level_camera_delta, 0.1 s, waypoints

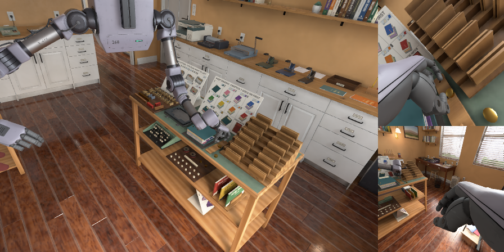R -528 560 649, 33 85 41, 90 -15 -41, 14, tips 15 32 125, 22 62 125, 5 61 126, -11 40 66, -27 37 60. L 264 815 1054, 0 100 0, -84 0 -54, 18, tips 15 -24 108, 23 -69 110, 5 -44 74, -11 -40 66, -27 -38 60. Base. Camera 867, 5 56 82, 100 -8 0

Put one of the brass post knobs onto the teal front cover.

R500500500500499499501t500500500i500500500r500500499l500500500 L500513500500500500499t500500500i500500500m500500500r500500498l500500500 B500500500
